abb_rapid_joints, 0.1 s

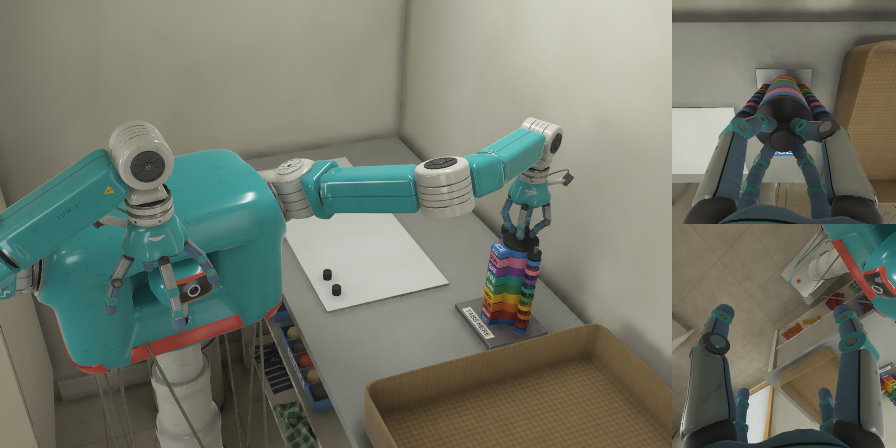R joints 113 40 -52 91 120 -116 -2, 346 -79 1313, 0 0 -100, 0 100 0, 126, tips 0 -73 123, 72 0 123, 0 72 123, -72 0 123. L joints 101 46 104 86 -107 -89 106, 226 709 1109, 0 0 -100, 80 60 0, 25, tips 0 18 123, 20 0 123, 0 -20 124, -19 0 123. Torso joints 492. Base. Camera 1149 -239 1925, -74 40 -54, 47 88 0
T_ROB_R: MoveAbsJ [112.9,39.9,-52.0,90.7,120.1,-115.8,-2.2], vmax, fine, tool0;
T_ROB_R: g_MoveTo 126.1;
T_ROB_R: Set_thumb [0.0,-72.6,123.2];
T_ROB_R: Set_index [72.4,0.0,123.3];
T_ROB_R: Set_middle [0.0,72.4,123.3];
T_ROB_R: Set_ring [-72.4,0.0,123.3];
T_ROB_L: MoveAbsJ [101.1,46.1,103.6,85.7,-107.3,-88.6,106.1], vmax, fine, tool0;
T_ROB_L: g_MoveTo 25.0;
T_ROB_L: Set_thumb [0.0,18.2,123.4];
T_ROB_L: Set_index [19.7,0.0,123.2];
T_ROB_L: Set_middle [0.0,-20.1,123.6];
T_ROB_L: Set_ring [-18.9,0.0,123.4];
Set_torso [491.9];
Set_base [0.0,0.0,0.0];

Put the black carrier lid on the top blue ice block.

T_ROB_R: MoveAbsJ [112.9,39.9,-52.0,90.6,120.1,-115.8,-2.3], vmax, fine, tool0;
T_ROB_L: MoveAbsJ [101.0,46.1,103.8,85.6,-107.3,-88.6,106.2], vmax, fine, tool0;
T_ROB_L: g_MoveTo 28.7;
T_ROB_L: Set_thumb [0.0,20.7,123.3];
T_ROB_L: Set_index [22.1,0.0,123.1];
T_ROB_L: Set_middle [0.0,-22.5,123.5];
T_ROB_L: Set_ring [-21.3,0.0,123.3];
